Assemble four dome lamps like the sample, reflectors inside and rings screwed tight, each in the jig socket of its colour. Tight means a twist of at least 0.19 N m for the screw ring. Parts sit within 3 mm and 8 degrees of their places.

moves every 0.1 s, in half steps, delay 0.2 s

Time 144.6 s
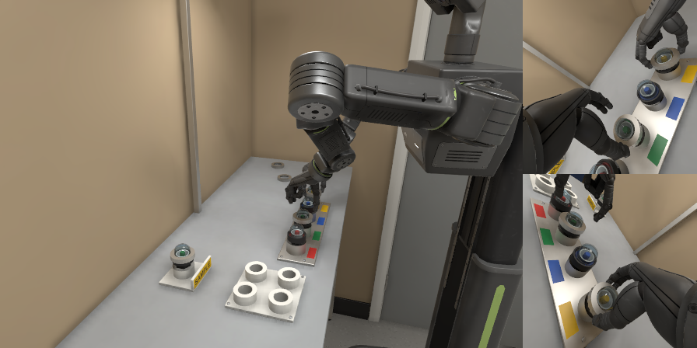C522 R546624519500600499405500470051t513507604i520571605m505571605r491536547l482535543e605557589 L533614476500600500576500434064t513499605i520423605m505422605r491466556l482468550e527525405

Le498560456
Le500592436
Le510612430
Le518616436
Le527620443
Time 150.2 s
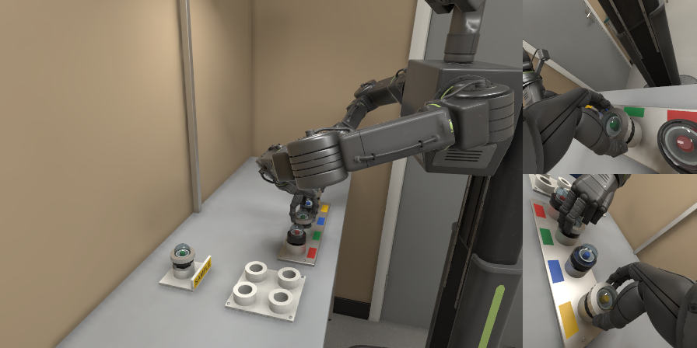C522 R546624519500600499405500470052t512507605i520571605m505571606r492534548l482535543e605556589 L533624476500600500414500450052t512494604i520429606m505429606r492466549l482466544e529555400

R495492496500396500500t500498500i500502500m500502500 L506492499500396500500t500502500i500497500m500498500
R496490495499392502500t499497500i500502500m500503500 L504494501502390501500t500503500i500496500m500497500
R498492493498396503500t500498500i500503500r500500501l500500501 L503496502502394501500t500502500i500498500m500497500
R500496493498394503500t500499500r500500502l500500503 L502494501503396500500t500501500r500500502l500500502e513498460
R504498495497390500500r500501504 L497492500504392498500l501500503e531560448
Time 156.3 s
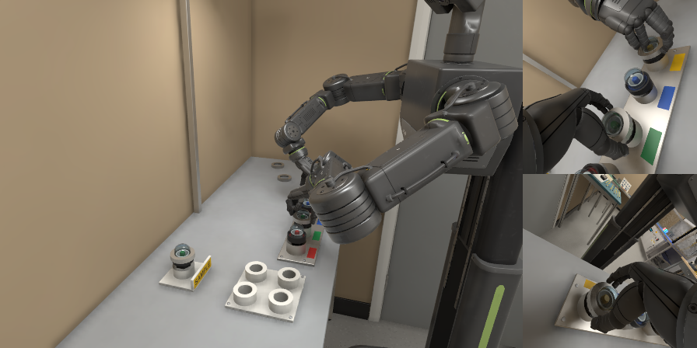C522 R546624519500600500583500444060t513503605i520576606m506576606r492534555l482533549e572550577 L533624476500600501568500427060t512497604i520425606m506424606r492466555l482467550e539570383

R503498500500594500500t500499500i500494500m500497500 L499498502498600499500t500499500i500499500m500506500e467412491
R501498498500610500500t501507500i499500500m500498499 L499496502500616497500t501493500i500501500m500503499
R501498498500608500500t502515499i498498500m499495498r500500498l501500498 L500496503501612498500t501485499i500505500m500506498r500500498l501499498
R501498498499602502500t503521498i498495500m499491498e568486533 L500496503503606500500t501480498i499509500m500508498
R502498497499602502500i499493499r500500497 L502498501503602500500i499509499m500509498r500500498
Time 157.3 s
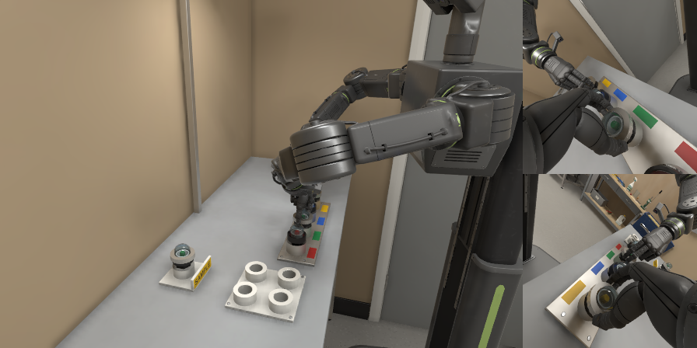C522 R546624519501600502467502406051t513507605i520571605m505570605r492534552l483533546e597545589 L533624477499600499442498419050t513493605i519429605m505430605r492466552l482467547e529552394

R497500500499600504500i500493500r500500498l500501498 L501504496501538498500
R500502500499594504500
R503504500499584504500 Lr500499498l500499498
R501504498500556503500t505520498r499501499l500501499
Rt508519498 L502502497
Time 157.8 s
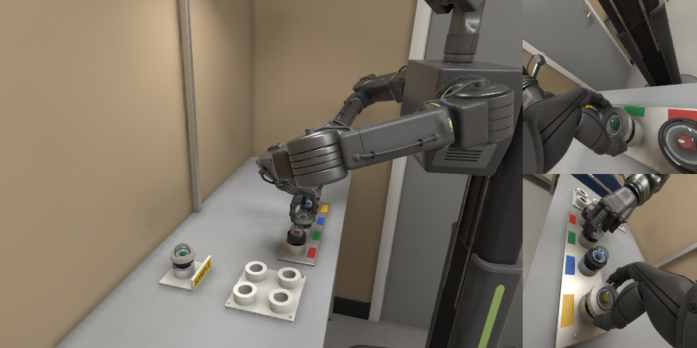C522 R546624519502600500415501448050t510508605i521570605m506570605r492534549l482534544e604552589 L533624476500600501413500450050t512492605i519429605m505430605r492466550l482466545e528555400

R500504500502510501500t511519498i498492499m499489498
Lr499499499
Rt512520498m498489498r500501499
Rt508514499i498495500m499492499 Lt501486499i500506500m500507499r500499499
R501500498t502504500i499499500m500498500r500501500 L504498495498498499500t500496500i500502500m500502500r501500500
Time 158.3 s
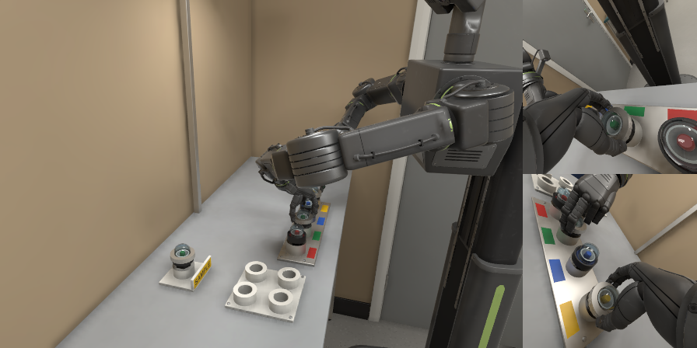C522 R546624519501600500405501469050t508508604i521570605m506571605r491534548l482535543e603555589 L533624476500600501413500450050t512492605i520429605m505430605r491464547l482465543e528555400

Rt499500500i500501500m501501500r500499501 L504496495498486499500t500501500i500499500m500499500r501501501
Rt499499500i500501500m501502500 L505494496499442502500t500501500i500499500m500499500
Rt500498500i500502500m500502500 L506492499499400502500t501501500i500498500m500498500e507470433
Rt500498500i500503500m500503500 L504492501500384500500t501502500i500497500m500498500e506460438
Rt501494500i500507500m500506500r500500501l500500501 L502494501503388500500t501503500m500497500e501444458
R503494500t503495500m500505500r500500503l500499503 L502494501503396500500t500502500e505470466
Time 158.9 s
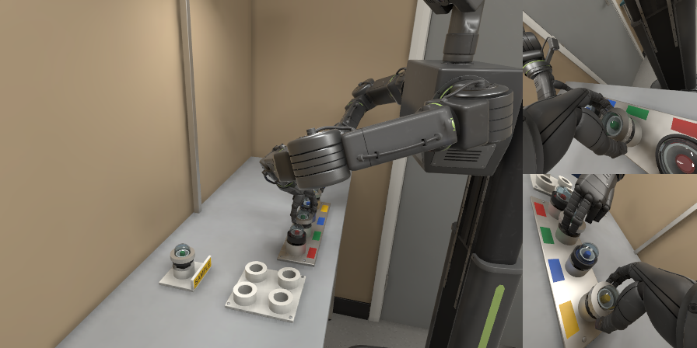C522 R546625519501600500405500470055t507505604i521572605m506573605r492534548l482535543e603555589 L533624476499600499430498428055t511495604i520427605m505428605r492465548l482465543e529553394

R502480501t504496500i499504500m499503500 L499494502503396500500t500501500r499500502l500501501e521532451
R502462501t504499500m499501500l500499504 L493492500503390500500r499501503l500502504
R495452516500498500500r500500502 L492496497503378502500t501500500l500501503
R488450543500496500500 L500502493502364504500r500501505l501502503
R478464581500492500500t501500500r500500502l500500501 L506504495505386504500l501501503e533592509
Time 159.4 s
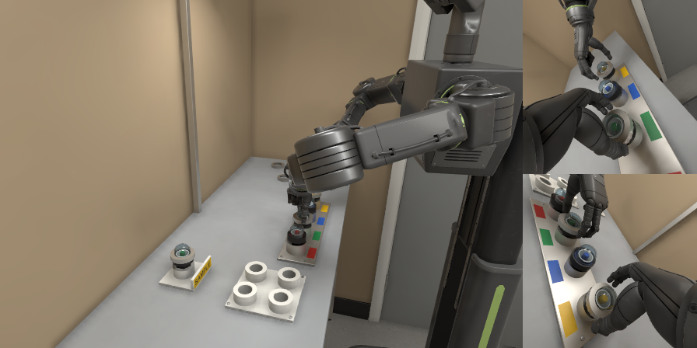C522 R546622520501600500405500470066t511500604i520579605m506578605r492534551l482534546e604554589 L533623477501600498505498400059t512497605i520425605m505425605r492465550l482466544e532553384

R469482612500488500500r500500502l500500501 L506502499505428504500e516552515
R461502630499488502500 Lr500500502
R458514638499488502500r500500502l501500501 Ll500500501
R459524636500488503500 Ll500500501
R460530635502488501500
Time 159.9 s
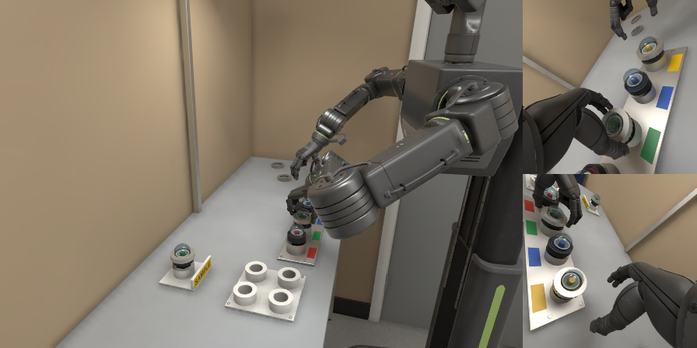C522 R541616537501600500407501464066t512500604i520579605m505578605r492534554l481533549e614544592 L533624476501600500568500426059t513497605i520425605m505425605r492466555l482468549e538569384

R462536629502488501500l500500501
R465538621502488501500
R469536606502490501500
R474534593502490501500
R479532572502492501500
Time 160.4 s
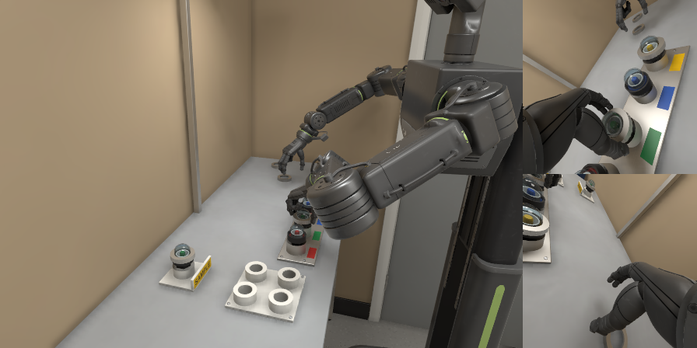C522 R531623566501600499410500456066t512500604i520579605m505578605r492534555l482533550e615544592 L533624476500600500568500427059t513497605i520425605m505425605r492466555l482468549e538569384

R486528556502494501500
R491522538502496501500
R495514524
R499508512
hold
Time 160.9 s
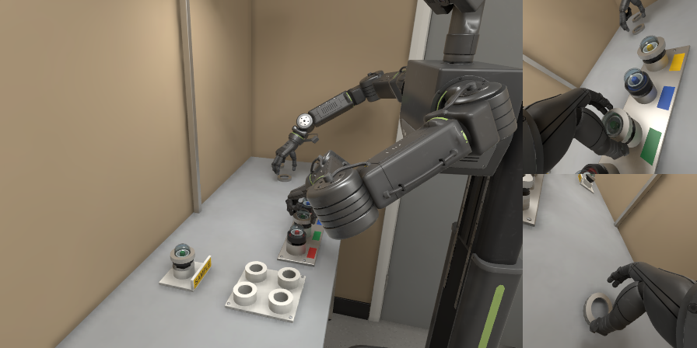C522 R527630583501600499413500451066t512500604i520579605m505578605r492534555l482533550e609548591 L533624476500600500568500427059t513497605i520425605m505425605r492466555l482468549e538569384

hold
R501500498 Li500501500m501501500
R500508500 L501498498500506500500t500494500i500506500m501506500
R500520500 L501498498500518500500t500488500i500512500m500512500
R500526500 L498500499500556500500t500488500i500512500m500512500
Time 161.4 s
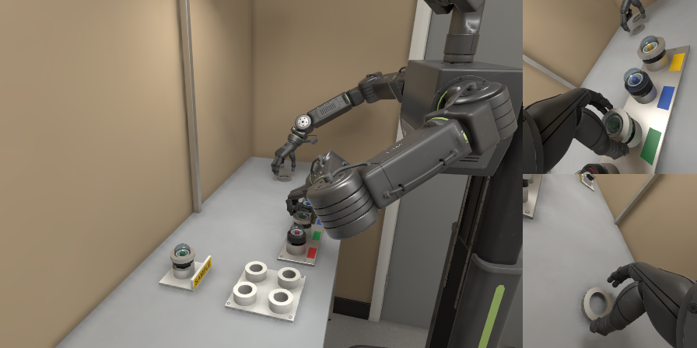C522 R526631585500600500413500450066t512500604i520579605m505578605r492534555l482533550e608549591 L533624476500600500568500427059t513497605i520425605m505425605r492466555l482468549e538569384

R503528500e484510495 L497498498500594500500t500497500i500501500m500501500e474420488
R501520498 L498498499500612500500t500489500i499502500m500502499r500500498l500499499
R501512498 L497496500501610498500t501482498i499506499m500505498l501500498
R501506498 L499496502501604498500t500480498i499509499m500508498r500500497
L499498502502600501500i500510500m500509499l501500498e477454541
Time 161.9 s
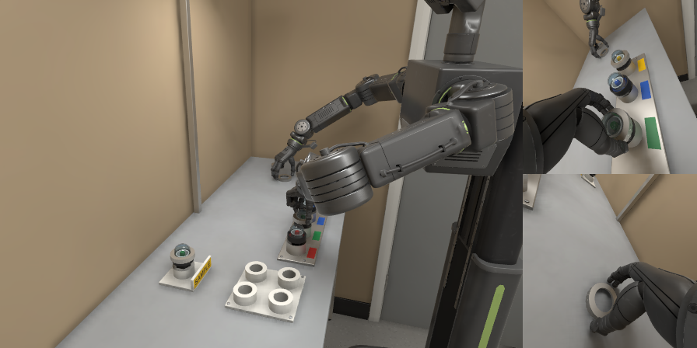C522 R526637585500600500413500450066t512500604i520579605m505578605r492534555l482533550e606551590 L533624476500600499519499402052t513494605i520429605m505429605r492466555l482467549e534558383

R503500500 L504500501502598501500i500510500r500500498l500500498
L508500499504596498500r500500498
L505502496502596497500r500500498l500500498
L502504497502592497500
L501506496501588498500i499509499m500509498r500500498l500499498
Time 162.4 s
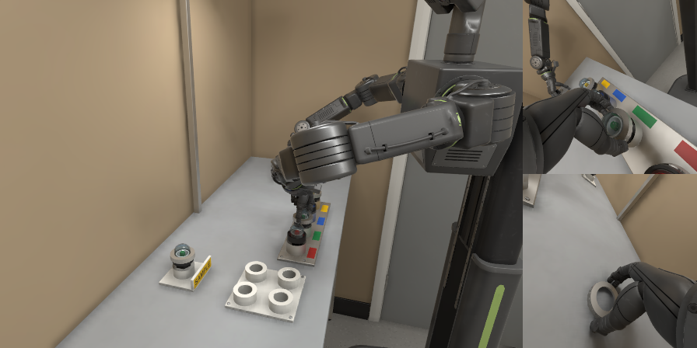C522 R526638585500600500413500450066t512500604i520579605m505578605r492534555l482533550e605551590 L533624476499600499448499415050t513493605i520430606m505430605r492467551l482467546e529549390

L501504496501566498500
hold
L502504497500514500500r500499498l500499499
hold
hold
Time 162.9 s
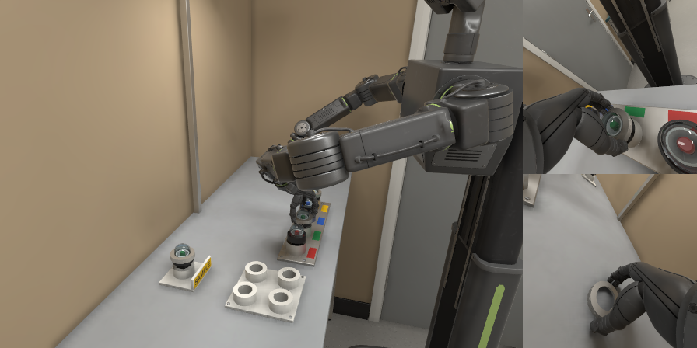C522 R526638585500600500413500450066t512500604i520579605m505578605r492534555l482533550e605551590 L533624476500600500414500450050t513493605i520430605m505430605r492467549l482466544e529556399

L501500496t500482498m500508499
L501498496500490500500t500492500i500504500m500504500
L504494498499450502500t500501500i500499500m500499500e502484467
L506492502499406502500i500499500
L506494499500386500500t500502500i500498500m500498500e505458439
L501500496503386500500t501502500i500498500m500498500
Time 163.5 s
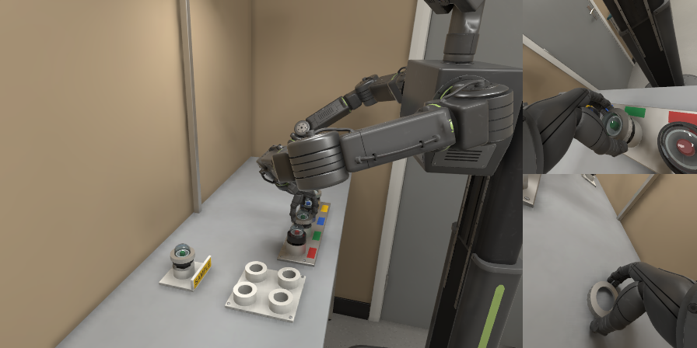C522 R526638585500600500413500450066t512500604i520579605m505578605r492534555l482533550e605551590 L533624476500600500418500443052t513494605i520429605m505429605r492466548l482466543e529555398

L499502494504404498500t501503500i500497500m500497500e505468464
L502500497504440498500t500502500
Lt500501500
Li500499500m500499500r500500502l500500501
Lr500499504l500501503
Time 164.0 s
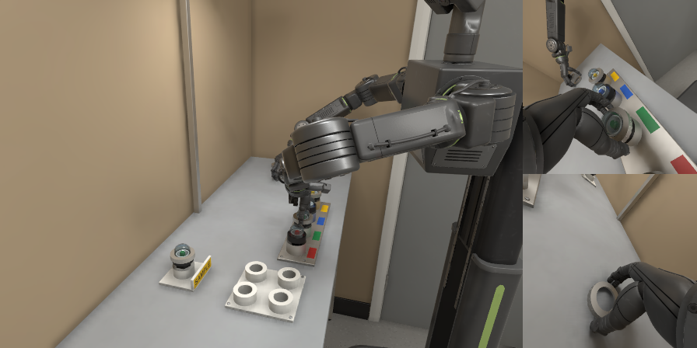C522 R526638585500600500413500450066t512500604i520579605m505578605r492534555l482533550e605552590 L533624476500600499481499402059t513497605i520425605m505426605r492466548l482466543e530547387

Lr500501505
L501498498500502500500t499496500i500505500m500505500r500501506l501501506
L501498498500508500500t499490500i500511500m500510500
L501498498500522500500t500489500i500512500m500512500
L504500498500548500500t500498500i499500500m501500500l500500501
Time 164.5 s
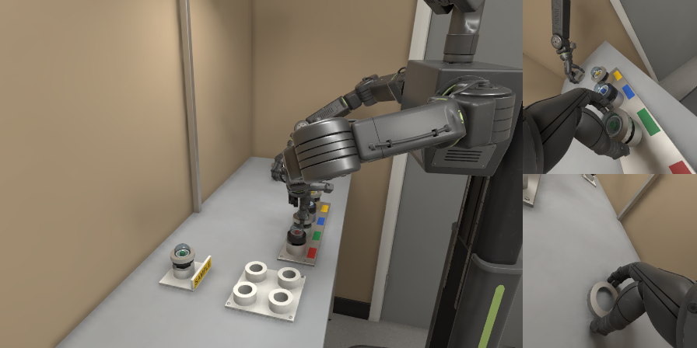C522 R526638585500600500413500450066t512500604i520579605m505578605r492534555l482533550e605552590 L533624476500600500481500402056t513496605i520427605m505427605r492467554l482467548e530547387

L504500498500570500500t501494500i499501500m500501499
L504500498501584498500t500486499i499505499m500504498r500500498l500500498
L504500498503590500500t499481498i500510499m500509498e494532548
L502502497503592500500r500500497
L501504498500580500500t496481498i500511500m500511499l501500498
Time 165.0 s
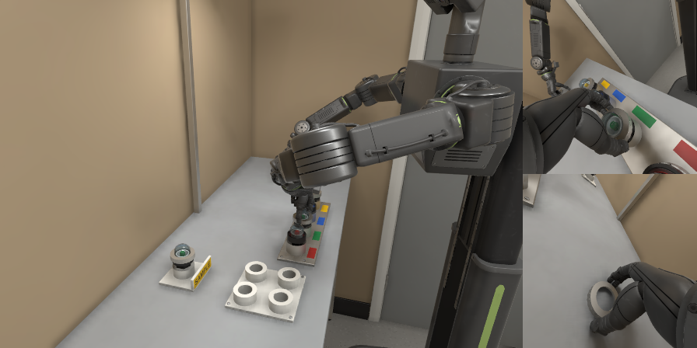C522 R526638585500600500413500450066t512500604i520579605m505578605r492534555l482533550e605552590 L533624476500600499448499415051t515493605i520429605m505429605r492467555l482467550e530551391

L501502498500552500500r500500498
Lt493481497i500511499r500500498l500500498
Lt491481497i500510499m502509498r500500498l500500498
hold
Lt489481497r500500498l500500498
